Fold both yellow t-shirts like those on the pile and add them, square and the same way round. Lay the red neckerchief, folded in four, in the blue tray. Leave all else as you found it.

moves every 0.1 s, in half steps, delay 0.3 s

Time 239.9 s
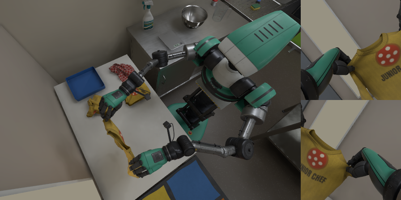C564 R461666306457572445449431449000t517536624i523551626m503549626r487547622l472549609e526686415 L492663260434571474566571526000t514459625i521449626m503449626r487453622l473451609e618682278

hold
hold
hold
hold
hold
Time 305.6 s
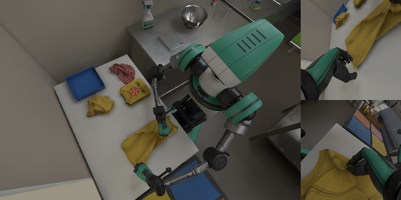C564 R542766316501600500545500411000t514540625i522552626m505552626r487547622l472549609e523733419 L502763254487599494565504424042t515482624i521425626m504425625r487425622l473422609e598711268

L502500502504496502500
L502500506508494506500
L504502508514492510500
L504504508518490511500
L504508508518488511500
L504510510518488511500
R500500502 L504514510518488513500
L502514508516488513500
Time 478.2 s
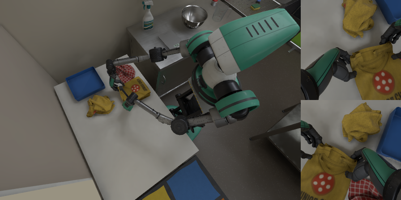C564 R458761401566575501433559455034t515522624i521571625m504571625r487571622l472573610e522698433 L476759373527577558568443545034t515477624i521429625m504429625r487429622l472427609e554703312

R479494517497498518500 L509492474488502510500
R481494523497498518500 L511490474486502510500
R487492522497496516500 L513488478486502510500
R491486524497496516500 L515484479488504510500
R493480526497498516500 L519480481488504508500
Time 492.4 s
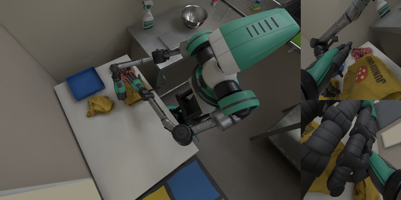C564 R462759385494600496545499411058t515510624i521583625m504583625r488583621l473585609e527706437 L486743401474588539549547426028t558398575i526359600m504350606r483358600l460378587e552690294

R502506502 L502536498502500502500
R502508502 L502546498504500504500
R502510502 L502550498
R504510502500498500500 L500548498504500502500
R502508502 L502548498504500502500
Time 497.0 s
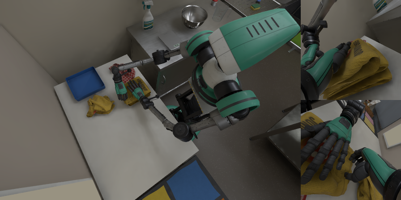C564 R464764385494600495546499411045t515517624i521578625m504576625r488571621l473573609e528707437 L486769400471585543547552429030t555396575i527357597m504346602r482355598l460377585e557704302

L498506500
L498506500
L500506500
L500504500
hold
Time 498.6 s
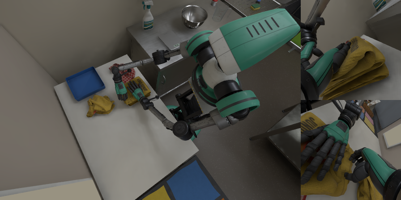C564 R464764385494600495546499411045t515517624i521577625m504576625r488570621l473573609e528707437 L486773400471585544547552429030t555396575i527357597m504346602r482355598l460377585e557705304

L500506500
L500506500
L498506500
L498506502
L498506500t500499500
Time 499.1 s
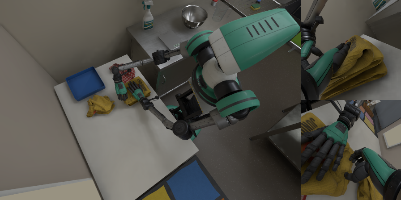C564 R464764385494600495546499411045t515517624i521577625m504576625r488570621l473573609e528707437 L486774400471585543547552429030t555396575i527357597m504346602r482355598l460377585e557706305

L500506500
L498506500
L498504500
hold
Lt500499500
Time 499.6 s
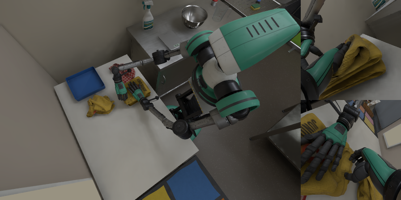C564 R464764385494600495546499411045t515517624i521577625m504576625r488570621l473573609e528707437 L486776400471585544547552429030t557396574i527357597m504346602r482355598l460377585e557706306

Lt498499500
Lt499500500
Lt501500500
L498502500t501500500
L496502500
L494502498t499500500
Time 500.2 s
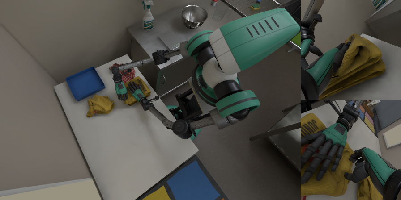C564 R464764385494600495546499411045t515517624i521577625m504576625r488570621l473573609e528707437 L486776400471585543547552429030t555396574i527357597m504346602r482355598l460377585e557706306

L494502496t497500500
L494502496t496499500
R500508502 L494502496t498500501
L492502496t494498501
L492502496t499500500
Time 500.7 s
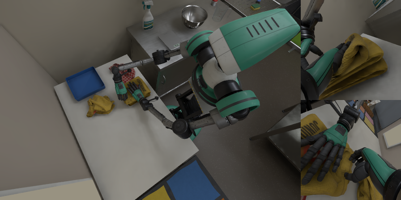C564 R464764385494600495546499411045t515517624i521577625m504576625r488570621l473573609e528707437 L485776400471585543547552429030t557397574i527357597m504346602r482355598l460377585e557706307

L494502496t499500500
L496502498t503502500
L496502498t501501500
L498502500502500500500
hold
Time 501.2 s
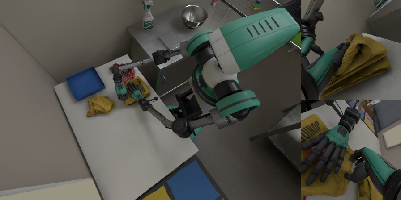C564 R464764385494600495546499411045t515517624i521577625m504576625r488570621l473573609e528707437 L484776399471585543547552429029t553396574i527357597m504346602r482355598l460377585e556705307

hold
Lt500499500
hold
L498502498498500500500t501500500
L496502498496500498500t502501500
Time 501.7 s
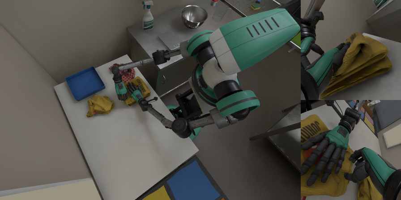C564 R464764385494600495546499411045t515517624i521577625m504576625r488570621l473573609e528707437 L483776399471585544547553429030t554396574i527357597m504346602r482355598l460377585e556705307

Lt503501500
L494500498498498496500
L494502498496498496500
L492502498498498498500
L492502496498498500500t499500501
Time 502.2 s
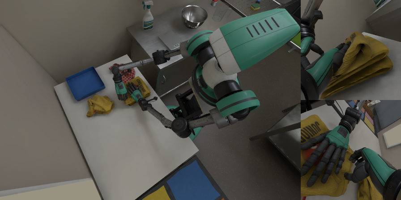C564 R464764385494600495546499411045t515517624i521577625m504576625r488570621l473573609e528707437 L483776398472587541548550428030t557397574i527357597m504346602r482355598l460377585e555704308

L494502496500498500500t498500501
L494502496500498500500t498499501
L492502496
L492504496500496498500t498499500
L492504496t499500500
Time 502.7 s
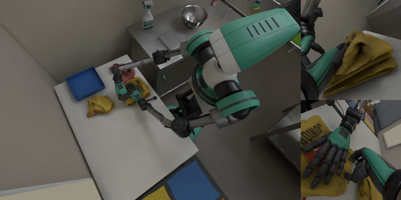C564 R464764385494600495546499411045t515517624i521577625m504576625r488570621l473573609e528707437 L482776398472587540550549428031t557397574i527356597m504346602r482355598l460377585e555703308

hold
Lt498500500
L498502500
Lt498499501
hold
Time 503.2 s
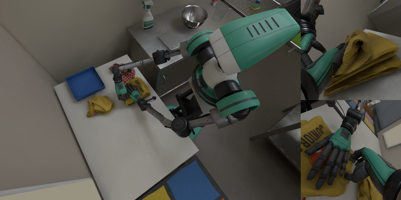C564 R464764385494600495546499411045t515517624i521577625m504576625r488570621l473573609e528707437 L480777397471587539551548429030t556396574i527356597m504346602r482355598l460377585e555704308

hold
Lt499500500
hold
L498498500
L498490500
L498482500502502502500
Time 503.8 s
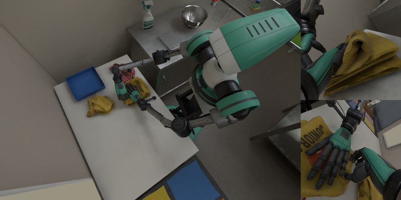C564 R464764385494600495546499411045t515517624i521577625m504576625r488570621l473573609e528707437 L480777397471587539551548429030t555396574i527356597m504346602r482355598l460377585e555703308

L500472500502504502500
L500466500502504502500
L500468502502504500500t501500500
L500472502502504500500
L504478504
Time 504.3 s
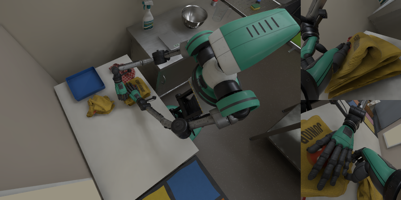C564 R464764385494600495546499411045t515516624i521577625m504576625r488570621l473573609e528707437 L480771397471587540549550429030t554396574i527356597m504346602r482355598l460377585e554701305

L510482510500502500500
L521486517
L527488523
L529490525
L531492525
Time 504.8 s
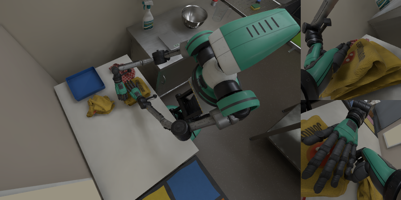C564 R464764385494600495546499411045t515516624i521577625m504576625r488570621l473573609e528707437 L482766398472586542548550428030t555396574i527356597m504346602r482355598l460377585e553698303

L529496523
L525500521
L525504521
L525506521
L523508519
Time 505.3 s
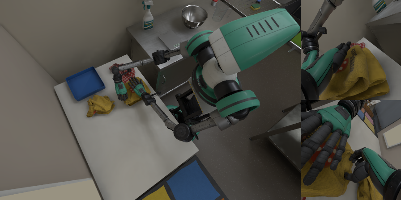C564 R464764385494600495546499411045t515516624i521577625m504576625r488570621l473573609e528707437 L490764405472587541548550428030t555396574i527356597m504346602r482355598l460377585e559707301

L519510517
L512508514
L508506508
hold
hold
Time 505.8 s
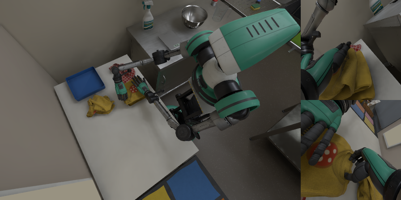C564 R464764385494600495546499411045t515516624i521577625m504576625r488570621l473573609e528707437 L496766409472587542548550428030t555396574i527356597m504346602r482355598l460377585e563713303

L500500500
hold
L500502500
L498506500
L500510502
L500514502
L500518502
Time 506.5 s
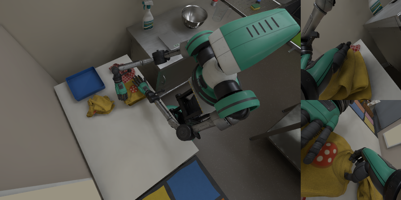C564 R464764385494600495546499411045t515516624i521577625m504576625r488570621l473573609e528707437 L496766410472586542548550428030t555396574i527356597m504346602r482355598l460377585e564714304

L500518502
L502518502
L502520500
L502520500
L500516500
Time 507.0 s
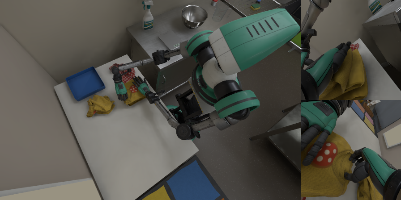C564 R464764385494600495546499411045t515516624i521577625m504576625r488570621l473573609e528707437 L497770410472586542548550428030t555396574i527356597m504346602r482355598l460377585e565715305

L500514500
L500510502
L500508502
hold
hold
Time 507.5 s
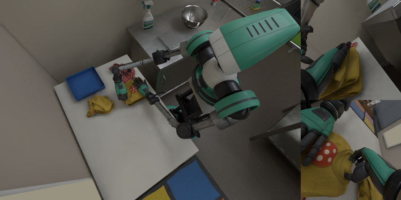C564 R464764385494600495546499411045t515516624i521577625m504576625r488570621l473573609e528707437 L497775410472586542548550428030t555396574i527356597m504346602r482355598l460377585e566717307

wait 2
L498502500
L498508500
L498514500
L500516500
L500516500500500498500
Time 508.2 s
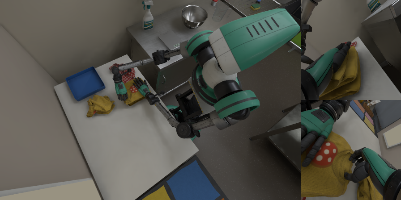C564 R464764385494600495546499411045t515516624i521577625m504576625r488570621l473573609e528707437 L497776410472586542548550428030t555396574i527356597m504346602r482355598l460377585e566717308

L498514500
L498514500m501501501r500500499
L498514498i500501501
L498516498m500502501r500500499
L498518498r500501499
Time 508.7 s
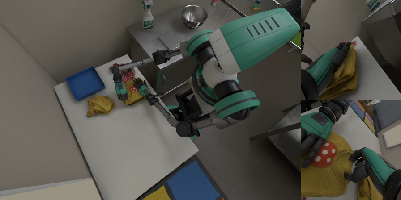C564 R464764385494600495546499411045t515516624i521577625m504576625r488570621l473573609e528707437 L497778411472586542548551428030t555396574i527356596m504346601r482355597l460377585e565717309

L500518498i500502502r500501499l501501501
L500520498m500501501r500501498
hold
Li500502502r499498494
hold
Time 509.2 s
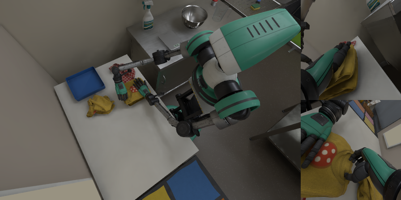C564 R464764385494600495546499411045t515516624i521577625m504576625r488570621l473573609e528707437 L497778411472586542548550428030t555396574i527356596m504347601r483355598l461377585e565717309

Li500502503m500501502r499497496l500501501
Lr500498499l499501501
Lr500502505
Lt501500500
hold
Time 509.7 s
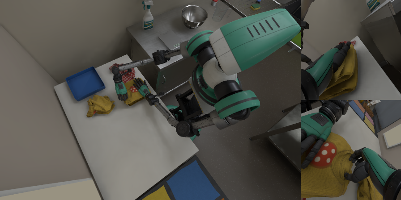C564 R464764385494600495546499411045t515516624i521576625m504576625r488570621l473573609e528707437 L497778411473587542548550428030t555396574i527356596m504346601r482352592l460377585e565716309

Lr501501502
Lt501501500i500503503
R496506504i500499500 L498516498t501500500m500502502l500500501
R496498504t500498500i500502500m500503500r500505500l500504501 L498508498t499500500
R496490502t500494500i500506500m500507500r500512500l500508501 L498498498r500501501
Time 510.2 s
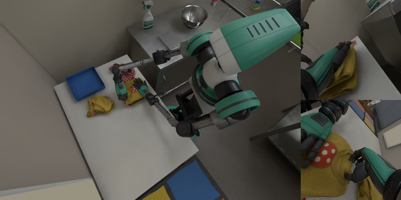C564 R464764385494600495546499411045t515516624i521576625m504576625r488570621l473573609e528707437 L497778411473587542548550428030t556396574i527356596m504346602r482354597l460377585e565716309

R496478500t500492500i500508500m500509500r500513500l500514499 L498482500
R496466498r500510500l500510499 L500470500l500501500
R498466498 L500464498m500499500
R500470498500504498500 L500466500i500499499m500499499
R500474500498512498500 L502470500500494500500i500498498l500501501
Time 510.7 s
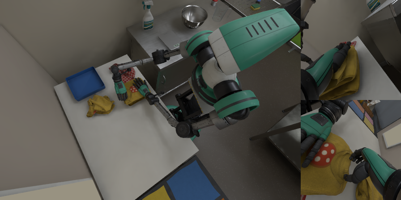C564 R463761386494600496546499411059t515510624i521583625m504584625r488583622l473585610e528707437 L497776411473587541548550428028t555396574i527358599m504348603r483355598l460377586e565716308

R498476502496520496500 L502474498498490498500i500498498m500498498l500497497
R496478504496524496500 L502478494498488498500m500497496
R496478506496526496500 L500476490498488498500
R496480506496526496500 L500478486498488498500l500500499
R494480508496526496500 L499478482498488500500
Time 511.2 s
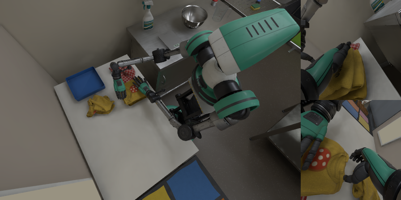C564 R462754386496600495536497407062t515508624i521585625m504585625r488586622l473588609e528707440 L497768410471587540552549430029t555396574i527357597m504348604r482356598l460379588e568718305

R494482510496524498500 L501480480496488500500
R494482512496524498500 L501482478496488498500m500497497l499498497
R492484514496524496500 L501484476498488498500l499497496
R491484516496526496500 L503486472498488498500
R491488516496526496500 L503486470498488498500m500498498
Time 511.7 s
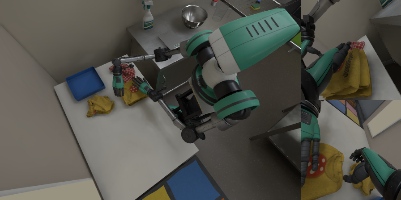C564 R461748388497600492511492401062t515508624i521585625m504585625r488586622l473588609e532709446 L497762405468589534561546436029t555396574i527357597m504348604r482356598l461380589e576724303

R491488516496524498500 L501486468498488498500m500499499
R491490518496524498500 L501490466498488498500m500499499
R491490518496524498500 L501490466498488498500
R491494518496522496500 L503494468496490498500
R493496516496518498500 L501496472498492500500
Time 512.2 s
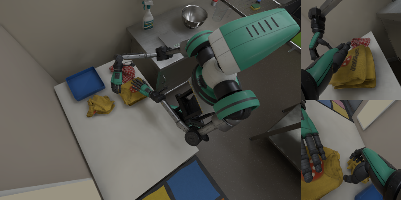C564 R458745393498599489488489401062t515508624i521585625m504585625r488586622l473588609e535711450 L497758396466590529569544442030t555396574i527357597m504345601r482356598l461380588e581726300

R494498512498514498500 L501500478498494500500
R496500508498510498500 L501500484498496498500
hold
L500500498500498500500
R500498500
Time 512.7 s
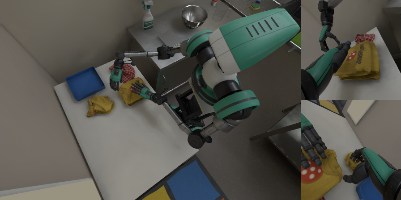C564 R456744396499599487472487405062t515508624i521585625m504585625r488586622l473588609e537712453 L498758389466591525573542446031t555396574i527357597m504345600r482356598l460379588e585727297

hold
L500498500
hold
B500500506
B501500519
B501500535
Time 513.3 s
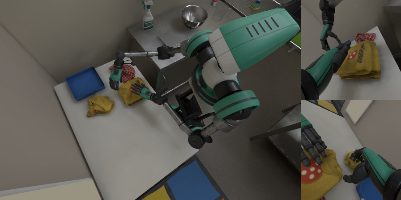C564 R456744396499599486472487405062t515508624i521585625m504585625r488586622l473588609e537712453 L498757389465591524573542447031t555396574i527357597m504345600r482356598l460379588e585727297

B501501550
B502501561
B502501568
B502501569
Ll500501501 B502501565
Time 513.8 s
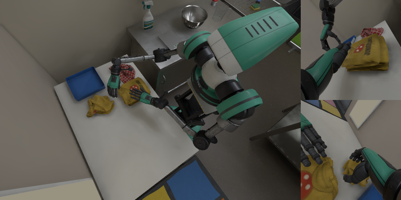C564 R454744375501599486486487402062t515508624i521585625m504585625r488586622l473588609e527712442 L497757373462591519580542458031t555396574i527357597m504345600r482356598l460379588e596727294

Ll500498497 B502500556
B501500544
B500500528
hold
hold
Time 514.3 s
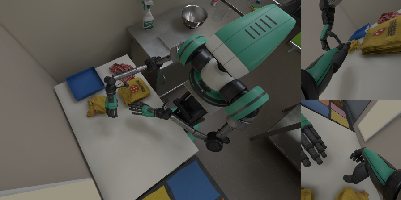C564 R457744341504599487507487401062t515508624i521585625m504585625r488586622l473588609e513712422 L499758349459591511587542476031t555396574i527357597m504345600r482356598l461380589e613727293

hold
hold
hold
R494500500500506500500t500505500i500495500m500496500r500496500l500496500 L504496496500498500500
R488498502498514502500t500506500i500494500m500495500r500495500l500495500 L508490490500496500500
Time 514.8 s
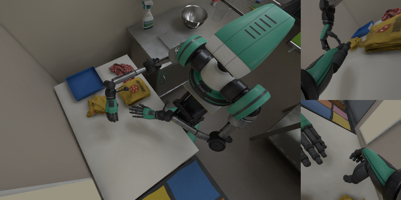C564 R457744338504599487509487401062t515508624i521585625m504585625r488586622l473588609e512712421 L499757347459591510588542478031t555396574i527357597m504345600r482356598l461379588e614727294

R480498505496522502500t500506500i500495500m500495500r500495500 L514486486500496500500
R476498505496528502500t500501500i500499500m501500500r500496500l500497500 L517482481500494500500
R472500505496530502500t500508500i500496500m500498500r500497500 L517480479500492500500
R472498505496532504500t500501500i500498500m500498500 L517480477500492500500
R472500505498532504500t500507500i500496500m500497500l500499500 L519482477500492500500
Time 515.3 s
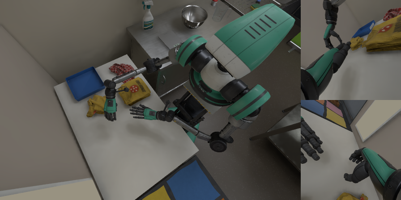C564 R454744339502599485497485401051t515514624i521579625m504580625r488581622l473583609e513713422 L501755345459591509588542480031t555396574i527357597m504345600r482356598l461379588e616727293

R472498505496532504500t500498500i500501500 L517482479500492500500
R472498505496530504500i500501500 L517480479500494500500
R474498505496530504500 L517480479500494498500
R474498503496532504500 L517480477498492498500
R472500505496532502500 L517480479498492500500
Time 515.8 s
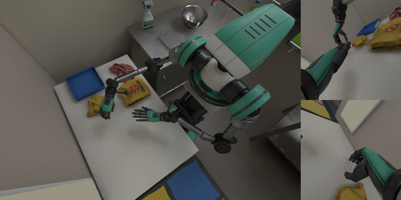C564 R446744340495598483469482406044t515518624i521577625m504578625r488578622l473580609e515715424 L506750339458590506589543487031t555396574i527357597m504345600r482356598l461379588e622728291

R472498505496530502500 L517480479500492500500l500501501
R472498503496530504500 L517482479500492500500l499498497
R472498503498532504500 L517480479500492500500
R472498503498532504500 L519482479500494500500
R472498505496532504500 L517480477500494500500
